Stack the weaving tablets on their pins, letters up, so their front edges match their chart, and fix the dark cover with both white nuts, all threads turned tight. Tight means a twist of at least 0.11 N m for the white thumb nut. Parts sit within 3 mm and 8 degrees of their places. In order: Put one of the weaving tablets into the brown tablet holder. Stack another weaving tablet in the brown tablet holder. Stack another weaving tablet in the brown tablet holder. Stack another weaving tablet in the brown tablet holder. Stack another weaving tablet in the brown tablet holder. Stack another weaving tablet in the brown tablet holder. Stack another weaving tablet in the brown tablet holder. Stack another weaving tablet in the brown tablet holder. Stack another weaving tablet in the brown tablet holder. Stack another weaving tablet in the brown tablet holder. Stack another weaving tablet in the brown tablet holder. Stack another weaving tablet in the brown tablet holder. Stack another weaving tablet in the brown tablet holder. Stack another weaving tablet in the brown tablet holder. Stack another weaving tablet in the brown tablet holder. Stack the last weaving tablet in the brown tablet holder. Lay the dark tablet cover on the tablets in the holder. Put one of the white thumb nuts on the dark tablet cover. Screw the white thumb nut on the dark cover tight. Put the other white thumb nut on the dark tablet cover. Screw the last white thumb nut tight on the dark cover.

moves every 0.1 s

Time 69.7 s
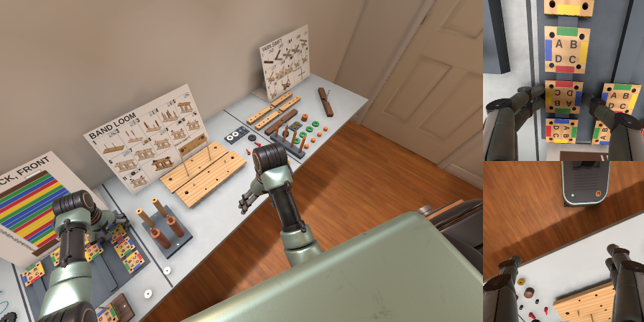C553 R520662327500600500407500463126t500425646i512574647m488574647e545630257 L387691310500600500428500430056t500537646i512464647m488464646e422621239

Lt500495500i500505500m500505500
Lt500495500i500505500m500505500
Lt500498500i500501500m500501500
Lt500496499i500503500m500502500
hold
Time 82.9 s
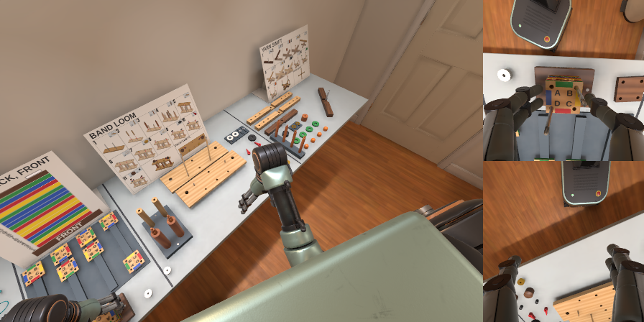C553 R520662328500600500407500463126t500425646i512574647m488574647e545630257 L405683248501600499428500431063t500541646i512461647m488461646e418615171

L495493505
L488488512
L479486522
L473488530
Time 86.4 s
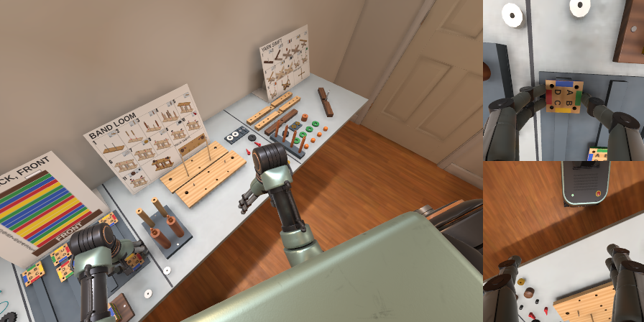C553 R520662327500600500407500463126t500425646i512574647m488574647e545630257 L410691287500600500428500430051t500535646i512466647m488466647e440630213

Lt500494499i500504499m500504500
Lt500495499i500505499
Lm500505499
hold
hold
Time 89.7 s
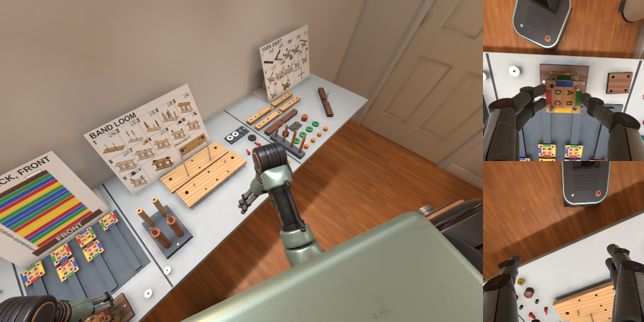C553 R520662328500600500407500463126t500425646i512574647m488574647e545630257 L404675248500600500428500431050t500534646i512467647m488467646e412611169

L501516499
L501515499t500496500i500503500m500503500
L501510499500500500500t500499500i500501500m500501500
L501504500t500501500i500499500m500499500
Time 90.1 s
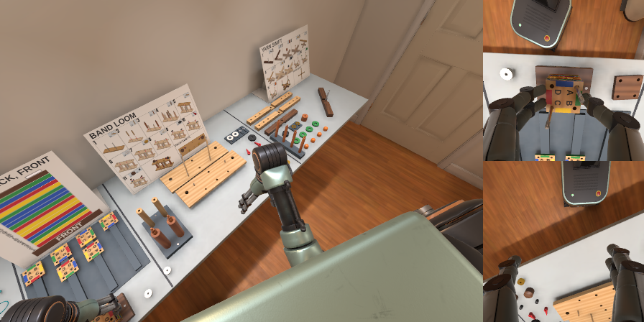C553 R520662328500600500407500463126t500425646i512574647m488574647e545630257 L404681248500600500428500431051t500535646i512467647m488467647e417614170

Lt500502500i500498500m500498500
Lt500503500i500496500m500496500
Lt500504500i500495500m500495500
L501499499t500505500i500495500m500495500
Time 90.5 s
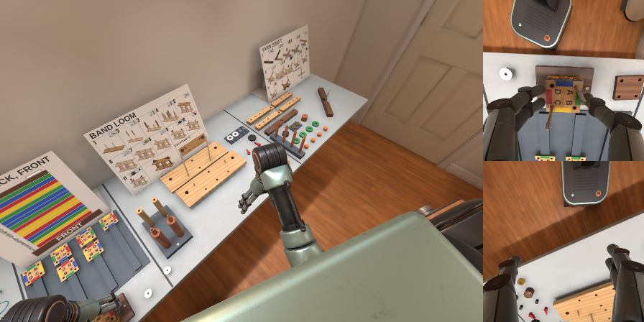C553 R520662328500600500407500463126t500425646i512574647m488574647e545630257 L405682248500600500428500431057t500538646i512463647m488464647e417614170

hold
L500499500t500502500
L494493505
L487487513
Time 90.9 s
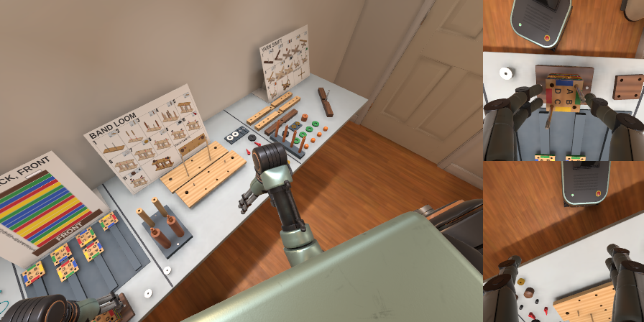C553 R520662328500600500407500463126t500425646i512574647m488574647e545630258 L404681249500600500428500431064t500541646i512460647m488461647e416614171

L477485524
L468488532
L463494534
L461500533
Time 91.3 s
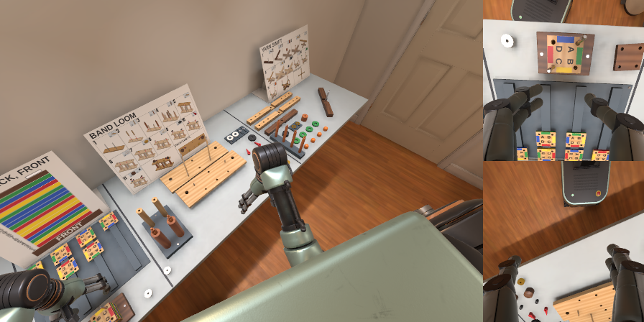C553 R520662328500600500407500463126t500425646i512574647m488574647e545630257 L392676261500600500428500431064t500541646i512460647m488460647e408616183

L459504532
L457505531
L457505529
L456505529
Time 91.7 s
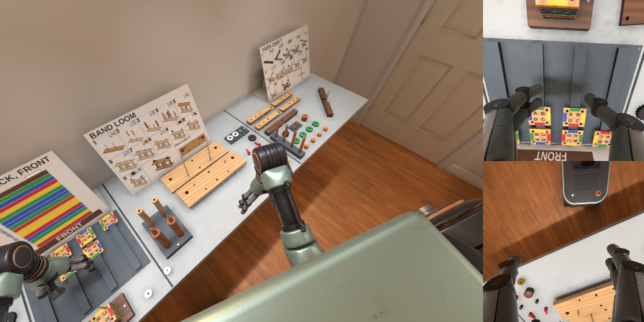C553 R520662328500600500407500463126t500425646i512574647m488574647e545630257 L374679274501600500428500431064t500541646i512460647m488460647e404618200

L456506530
L456506530
L459506528
L460504527
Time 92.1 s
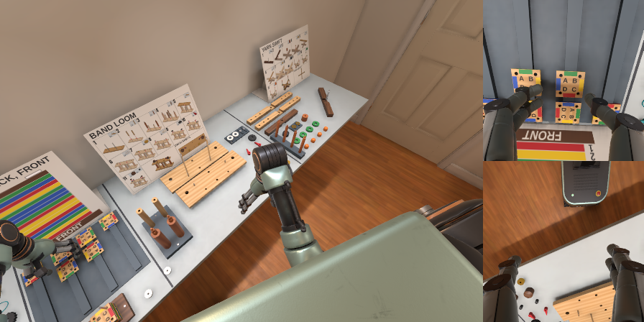C553 R520662327500600500407500463126t500425646i512574647m488574647e545630257 L356682286501600500428501431064t500541646i512460647m488460647e399615219

L467504522500499501500
L477502515
L488501507
hold
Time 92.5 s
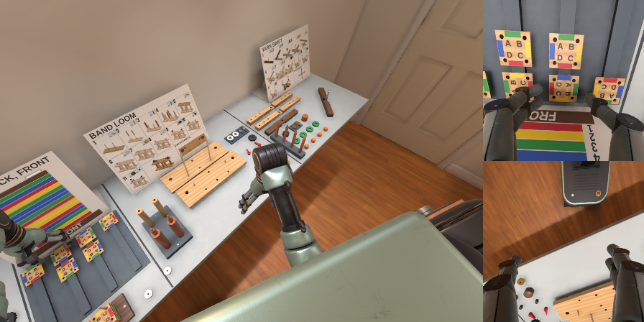C553 R520662327500600500407500463126t500425646i512574647m488574647e546630256 L346683293501600500428500430064t500541646i512460647m488460647e396609233

hold
hold
hold
hold
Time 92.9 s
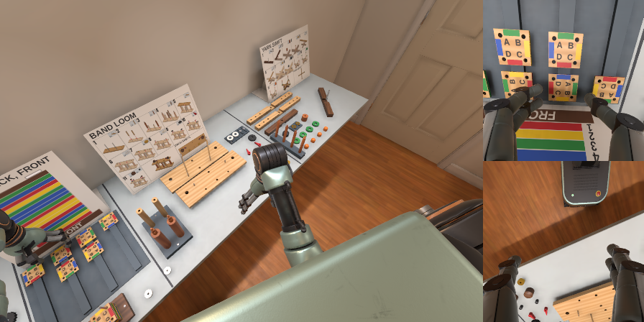C553 R520662327500600500407500463126t500425646i512574647m488574647e545630257 L345683293500600500428500430064t500541646i512460647m488460647e396609234

L502504499
L502509498
L503513498
L502513499
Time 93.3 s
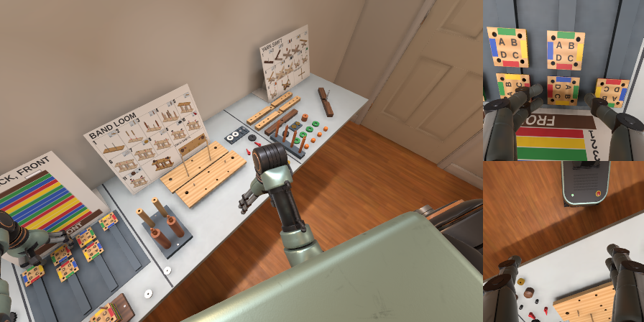C553 R520662327500600500407500463126t500425646i512574647m488574647e545630257 L346687293500600500428500430064t500541646i512460647m488460647e397609234

L502512499
L501509499
hold
hold
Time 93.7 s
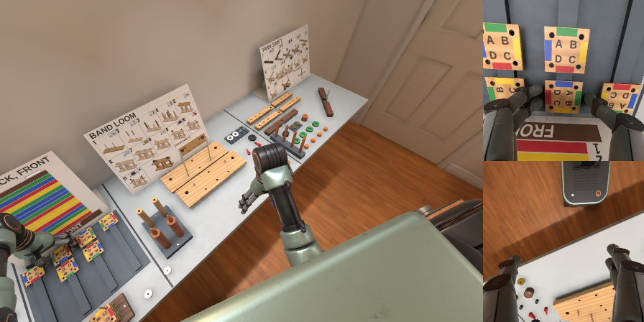C553 R520662327500600500407500463126t500425646i512574647m488574647e545630257 L346691293500600500428500430064t500541646i512460647m488460647e397609236

hold
L501499499t500495500i500505500m500505500
hold
Lt500495500i500505500m500505500
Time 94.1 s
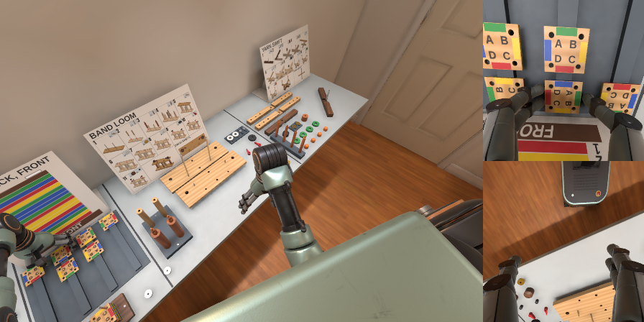C553 R520662327500600500407500463126t500425646i512574647m488574647e545630257 L346691293500600500428500430056t500537646i512464647m488464647e397609236

Lt500495500i500505500m500505500
Lt500495500i500505500m500505500
Lt500498500i500502500m500501500
Lt500495498i500503499m500503499
hold
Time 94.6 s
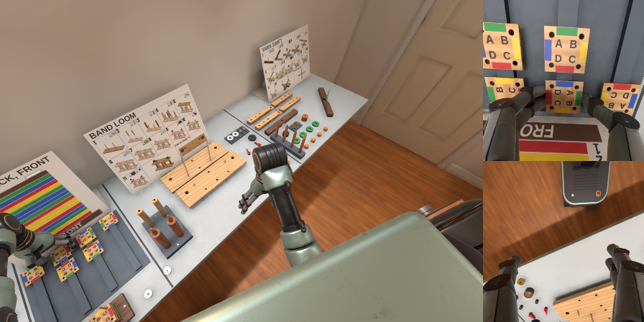C553 R520662327500600500407500463126t500425646i512574647m488574647e545630257 L346691293500600500428500430051t500535646i512466647m488466647e397609236

Lt500494499i500504499m500504499
hold
Lt500495500
hold
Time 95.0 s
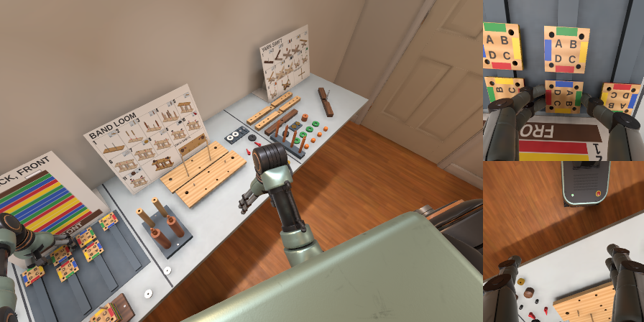C553 R520662327500600500407500463126t500425646i512574647m488574647e545630257 L346691293500600500428500430051t500534646i512466646m488467646e397609236

hold
L504486497
L509474493
L519471485
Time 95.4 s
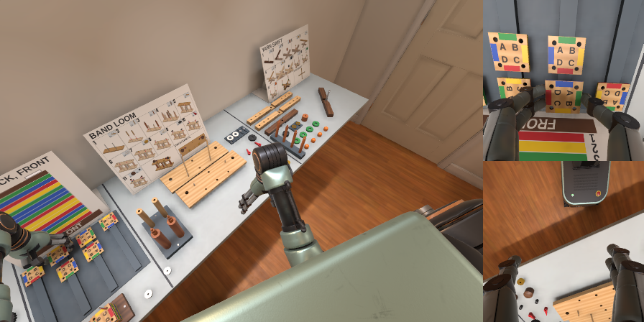C553 R520662327500600500407500463126t500425646i512574647m488574647e546630256 L348685291500600500428500430051t500534646i512466646m488467646e397611231

L529476478
L538479473
L542480470
L545481467
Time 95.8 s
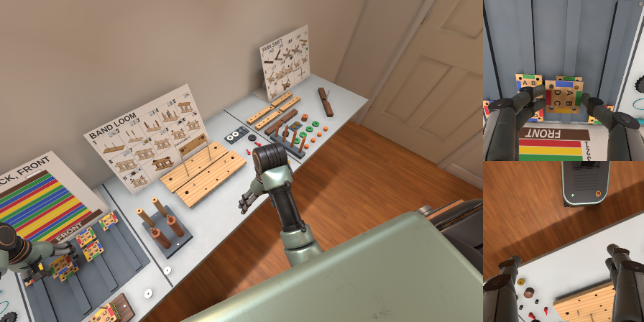C553 R520662327500600500407500463126t500425646i512574647m488574647e545630257 L363677280499600500428500430051t500534646i512466646m488467646e399616212

L546482467
L546482467
L546482467
L546482466
